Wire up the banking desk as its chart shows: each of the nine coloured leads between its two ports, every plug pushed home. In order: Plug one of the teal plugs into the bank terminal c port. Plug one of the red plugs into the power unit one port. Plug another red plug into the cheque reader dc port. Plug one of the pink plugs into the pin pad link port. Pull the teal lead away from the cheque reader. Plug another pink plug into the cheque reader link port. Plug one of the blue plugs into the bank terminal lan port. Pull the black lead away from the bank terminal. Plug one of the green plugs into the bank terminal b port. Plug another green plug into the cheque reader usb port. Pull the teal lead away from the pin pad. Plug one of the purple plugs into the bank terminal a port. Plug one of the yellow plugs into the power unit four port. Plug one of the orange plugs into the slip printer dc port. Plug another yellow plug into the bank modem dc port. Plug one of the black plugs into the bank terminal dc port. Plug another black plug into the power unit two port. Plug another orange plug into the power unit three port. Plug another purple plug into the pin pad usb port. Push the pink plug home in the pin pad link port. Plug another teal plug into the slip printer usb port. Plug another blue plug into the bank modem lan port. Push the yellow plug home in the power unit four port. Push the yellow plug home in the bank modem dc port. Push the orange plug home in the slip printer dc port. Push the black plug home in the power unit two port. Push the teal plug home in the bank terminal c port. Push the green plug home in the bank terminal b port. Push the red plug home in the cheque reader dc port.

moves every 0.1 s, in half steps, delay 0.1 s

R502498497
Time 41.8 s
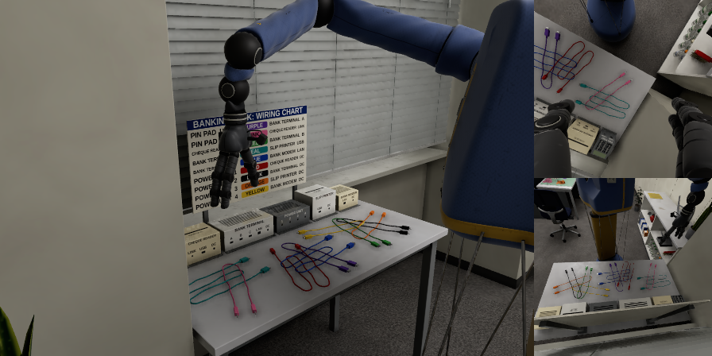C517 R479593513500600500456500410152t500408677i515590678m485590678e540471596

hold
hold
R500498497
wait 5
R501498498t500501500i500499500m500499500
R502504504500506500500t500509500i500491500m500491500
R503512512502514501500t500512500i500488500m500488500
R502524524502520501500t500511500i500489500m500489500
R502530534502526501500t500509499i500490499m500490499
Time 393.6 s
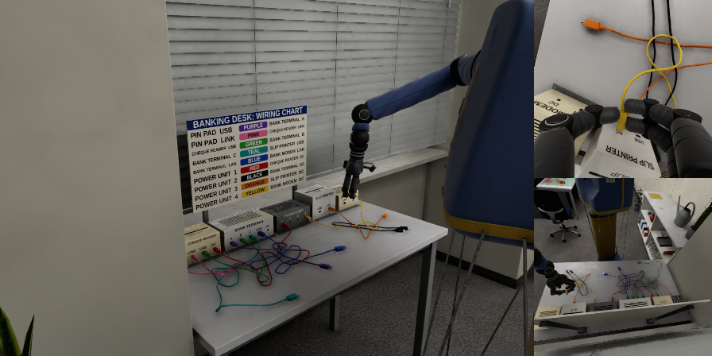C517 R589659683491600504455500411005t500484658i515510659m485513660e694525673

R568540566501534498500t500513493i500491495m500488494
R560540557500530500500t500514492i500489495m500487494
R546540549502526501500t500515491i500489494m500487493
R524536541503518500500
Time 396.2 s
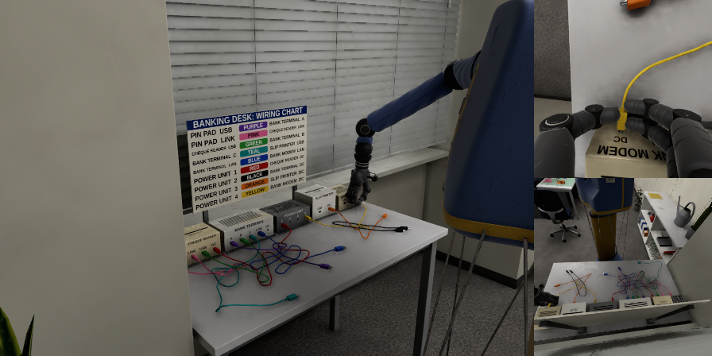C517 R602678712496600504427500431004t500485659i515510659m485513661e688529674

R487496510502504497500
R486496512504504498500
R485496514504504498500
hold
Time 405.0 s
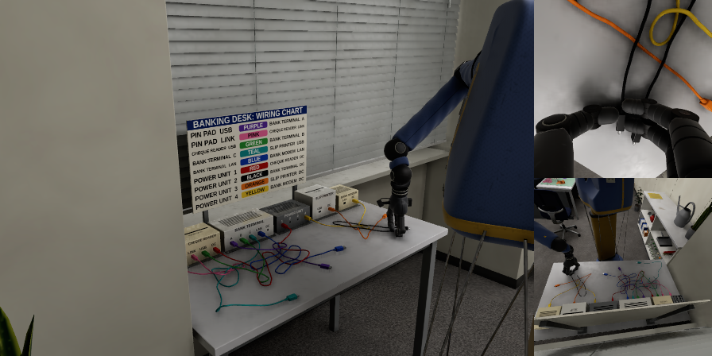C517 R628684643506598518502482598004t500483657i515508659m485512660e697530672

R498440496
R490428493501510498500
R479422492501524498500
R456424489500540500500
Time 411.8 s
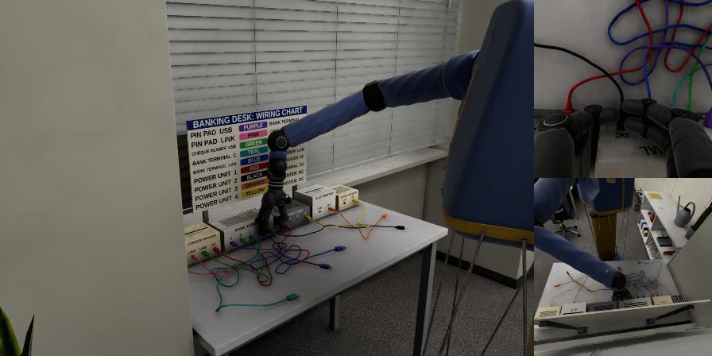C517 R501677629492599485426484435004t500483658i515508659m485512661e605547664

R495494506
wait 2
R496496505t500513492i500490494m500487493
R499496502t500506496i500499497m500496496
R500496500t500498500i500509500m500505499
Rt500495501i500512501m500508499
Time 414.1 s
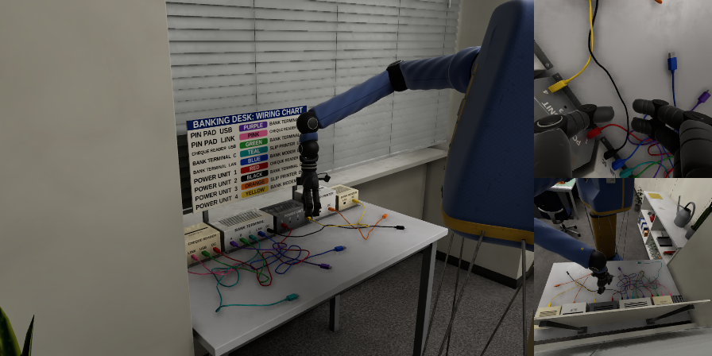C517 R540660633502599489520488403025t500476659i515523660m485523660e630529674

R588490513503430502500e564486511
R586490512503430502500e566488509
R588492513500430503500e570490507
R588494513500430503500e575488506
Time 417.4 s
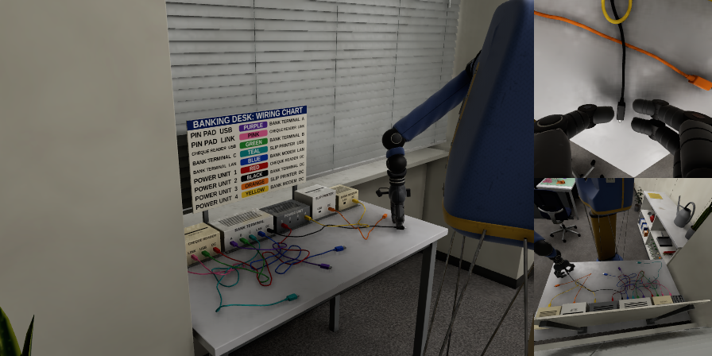C517 R632681652511599498522500598025t500476659i515523660m485523660e706526669

R502514497
hold
R501504496t500504500i500497501m500496500
Rt500505500m500495500
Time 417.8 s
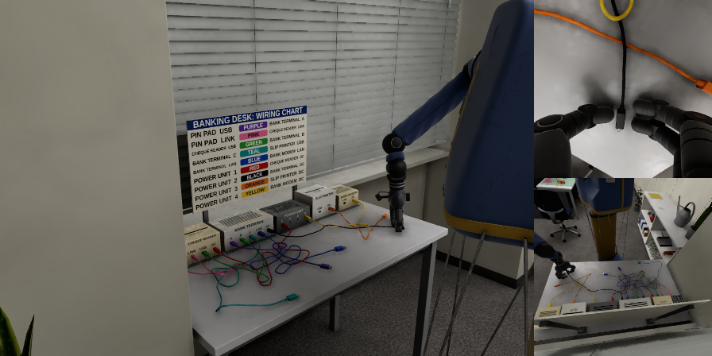C517 R632684652509600498521500598024t500476658i515523658m485523660e704526670

R502504497
Rt500503501i500497502m500495500
Rt500502501m500495500
Rt500502501i500497502m500495500
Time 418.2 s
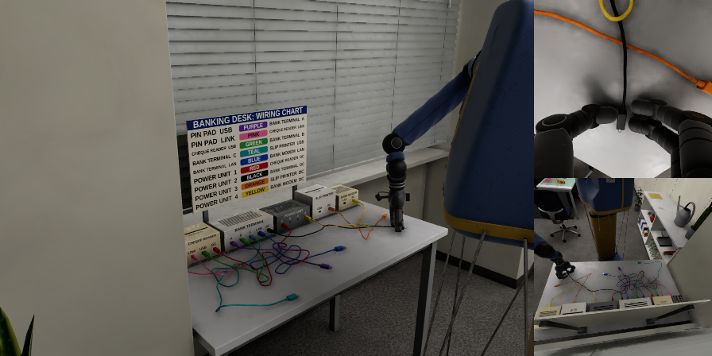C517 R632684652509600498521500598016t500481658i515520658m485518660e705526670

Rt500502501i500497502m500495500
Rt500503501i500497502m500495500
Rt500498501i500497502m500501500
Ri500497502
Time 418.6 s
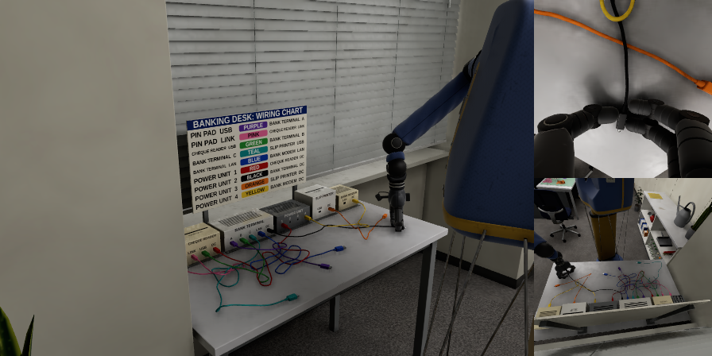C517 R632684652509600498521500598009t500483658i515516658m485514660e705526670

R502504497i500497501
Ri500497502
Ri500497502
Ri500497502
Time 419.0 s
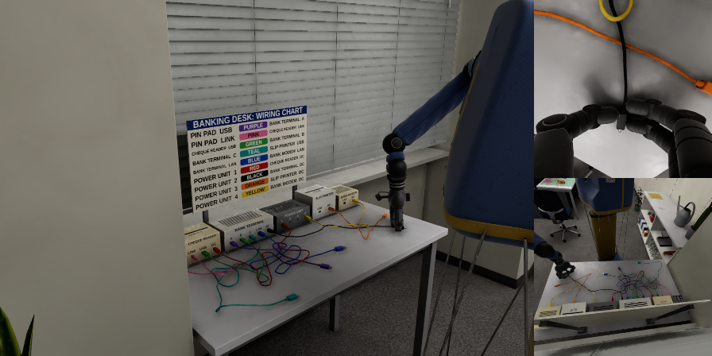C517 R632684652509600498521500598010t500482658i515513658m485515660e705526670

Ri500500502
Rt500505498i500498500m500495498
Rt500511495i500494497m500491495
Rt500515492i500491495m500487493
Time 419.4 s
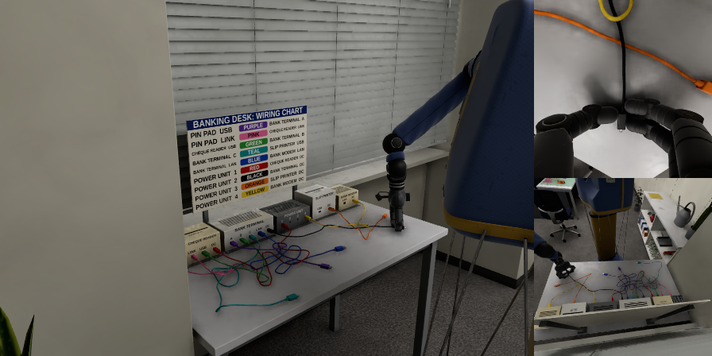C517 R632684652509600498521500598009t500482658i515512658m485515660e705526670

Ri500491496
hold
Ri500491497
hold
hold
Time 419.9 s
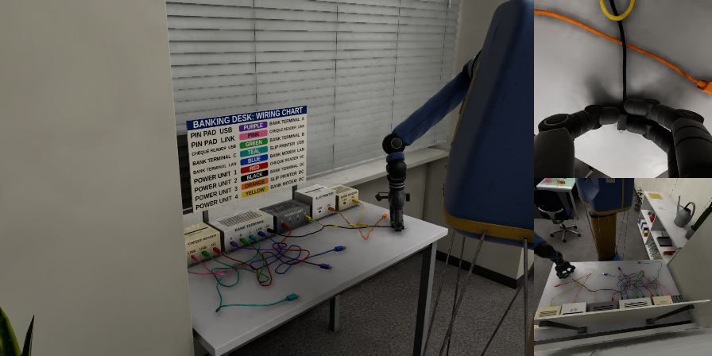C517 R632685652509600498521500598005t500485657i515511657m485514659e704527670

hold
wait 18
R502492497
R500480497
R500458497
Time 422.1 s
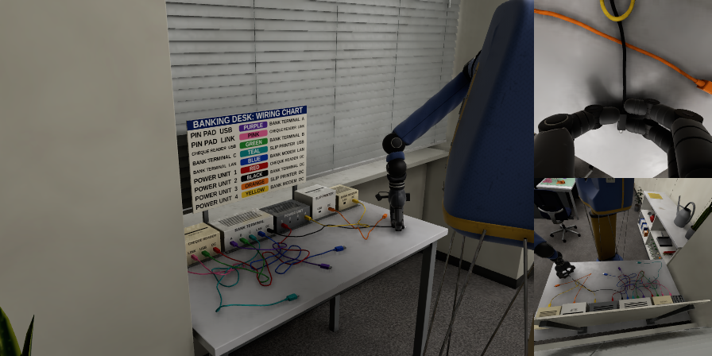C517 R632684652509600498521500598005t500485657i515511658m485514659e705526670

R498438496500504500500t500512494m500489495
R489428494501514498500t500510495i500493497m500490496
R476424495501528498500t500511494i500492496m500489495
R458432493501546498500t500513493i500490496m500488494
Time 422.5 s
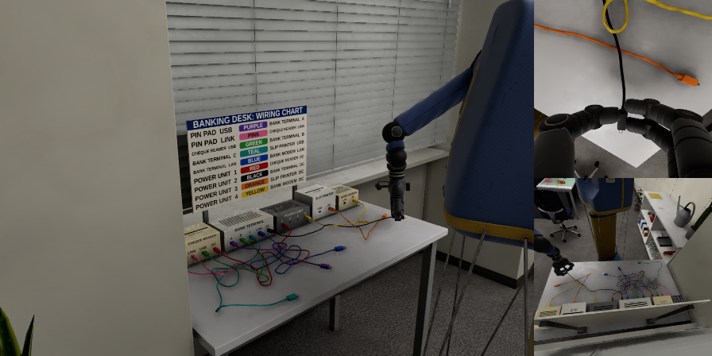C517 R630671651509600498528500596005t500485658i515511658m485514660e711524668

R442444491501560498500t500514492i500490495m500487493
R436458492501566498500
R434466491501570498500i500489495
R437470490501570498500
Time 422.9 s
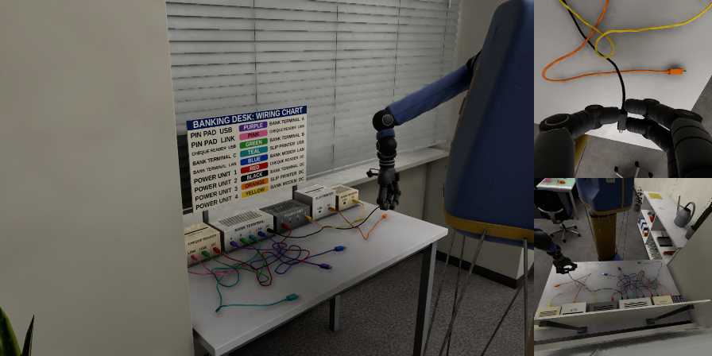C517 R618660650508600495567498575005t500485658i515511659m485514660e706523669

R438474489501568498500e450494517
R438478489501568498500
R434480491501572498500
R437484488500570497500
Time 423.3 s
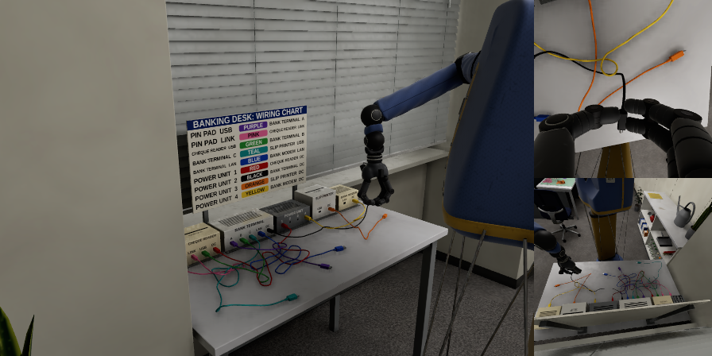C517 R604656648506600493595497532005t500485658i515510659m485514660e696523672

R438486489500570497500
R438488489500570500500
R440492490500568500500e457500508
R439494492498568499500e451496508
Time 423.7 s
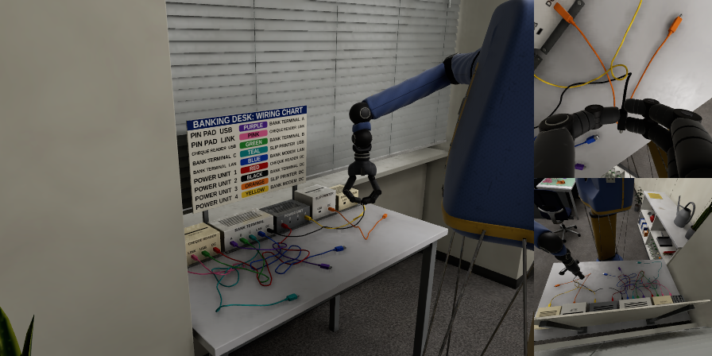C517 R591654646503599490598495481005t500485658i515510659m485514660e686523675

R436496489498568499500e452504507
R438498489500570497500e458506506
R437500490500570500500
R437502490500570500500
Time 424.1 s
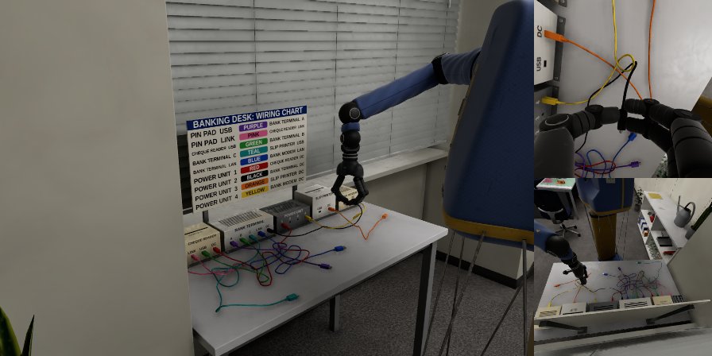C517 R577654645500599489575493435005t500485658i515510659m485514660e675523677

R438504489498570499500
R438508489498568499500
R437508490499568502500
R438512489499570502500e456514499
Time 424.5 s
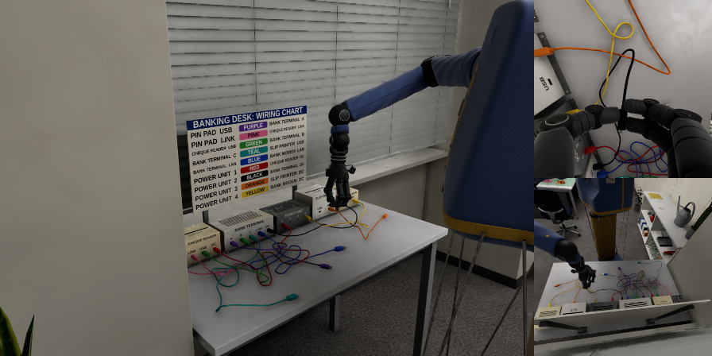C517 R563656643495599489533492406005t500485658i515510659m485514660e664525677

R440514490497570500500e451514498
R438518489497570500500e450520497
R438522489499568502500e451526496
R438524489499568502500e454526495
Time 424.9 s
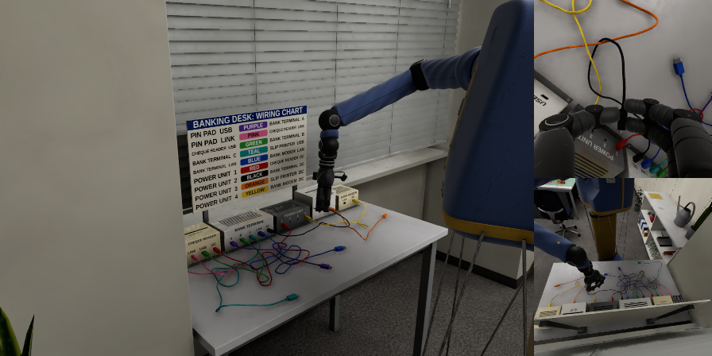C517 R549660642491599492482490402005t500485658i515510659m485514660e654529677

R438532489498568503500e450530493
R443538490498564503500
R449542494499556502500
R455540504500540503500
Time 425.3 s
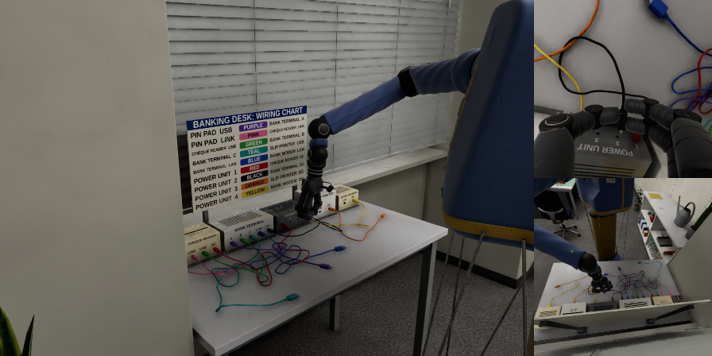C517 R536668640487599495438488422005t500485658i515510659m485514660e642535675

R463536512500526503500
R473530520502512501500
R478522523502504501500
R484514518t500513493i500491495m500488494
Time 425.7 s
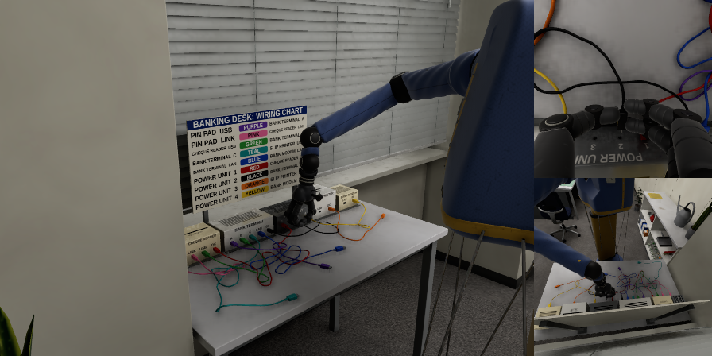C517 R528676644486599498426488434005t500485658i515510659m485514660e634541673

R490508510t500512494i500492496m500489495
Rt500510495i500493497m500490496
R500498500
hold
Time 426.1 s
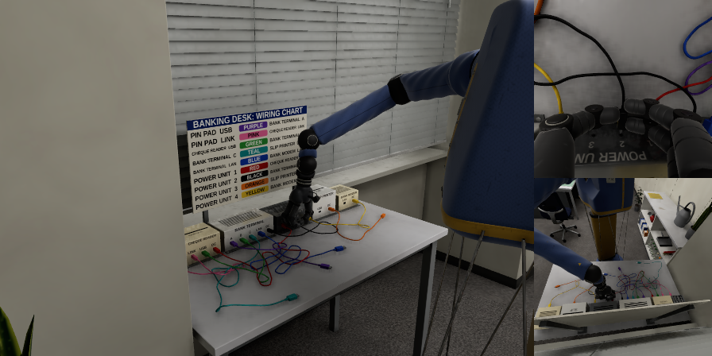C517 R526678646486599498426488434005t500485658i515511659m485514660e632542673

hold
hold
R498496499495500496500t500511494i500492496m500489495
R498494499492500491500t500513493i500491495m500488494
R497494500492500491500t500514492i500489494m500487493e474496495
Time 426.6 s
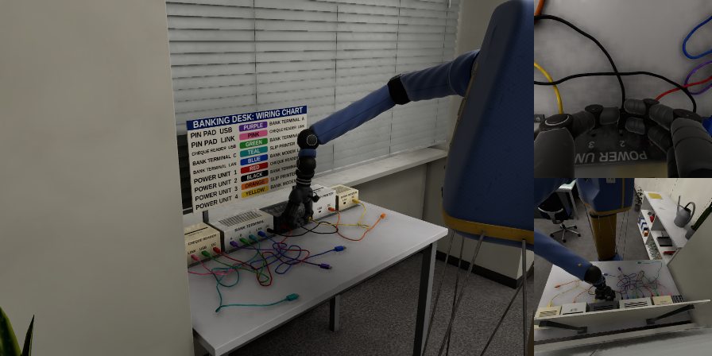C517 R526678646487599496426488434005t500485658i515511659m485514661e632542673

R496494502492500494500t500511494i500492496m500489495
R495494504495500496500
R495496504
R495496504
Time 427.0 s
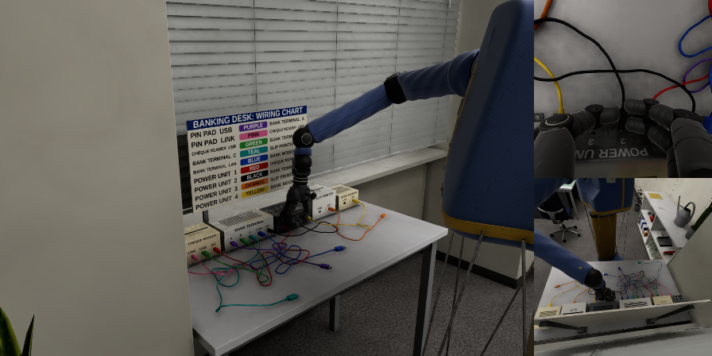C517 R525677647491599491425487435005t500485659i515511659m485514661e629541672

R496496505
R496496505t500512493i500491496m500488494
Rt500514492i500490495m500487493
Rt500515491i500489494m500485492
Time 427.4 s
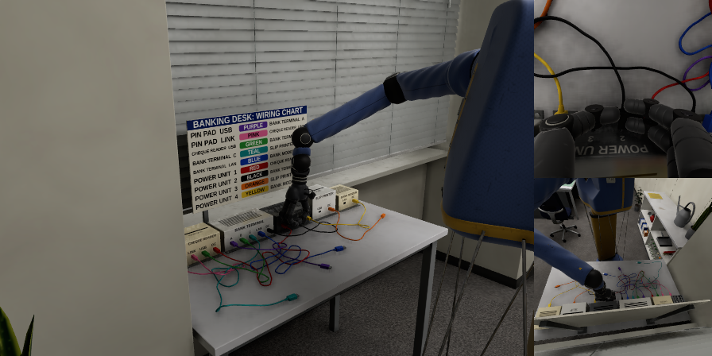C517 R525677648491599491426488434005t500485659i515510659m485514661e628541672

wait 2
R494496505501502498500
R490496510
R488496513
R488496516503504500500
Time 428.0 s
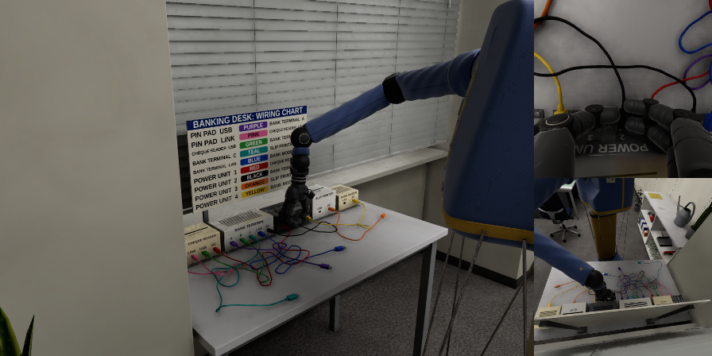C517 R524677648492599491425488435004t500485659i515510659m485514661e626541672

hold
hold
R493498510
R493496510500502500500
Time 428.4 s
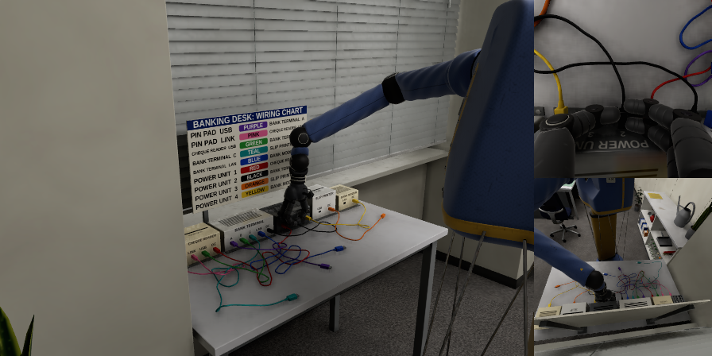C517 R524677649492599492425489435004t500485659i515510659m485514661e626541672

hold
hold
R495496506t500513492i500491495m500487493
R498496503t500505496i500498498m500495496
R499498502t500496499i500507500m500503498
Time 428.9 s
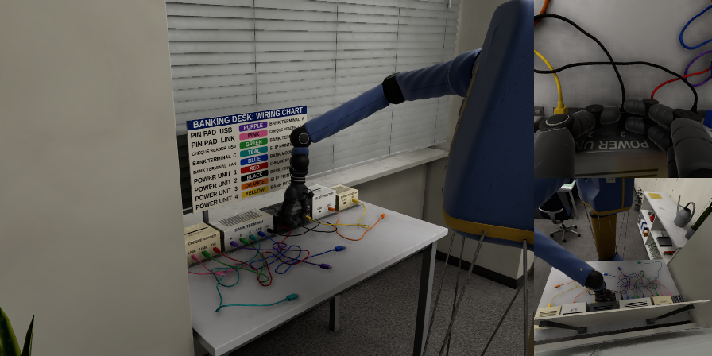C517 R524677649492599492425488435004t500485659i515510659m485514661e626541672

R500498500t500493501i500510501m500506499
Rt500493501i500511501m500507499
R498494499i500507501m500507500
R500484497t500498500i500502501
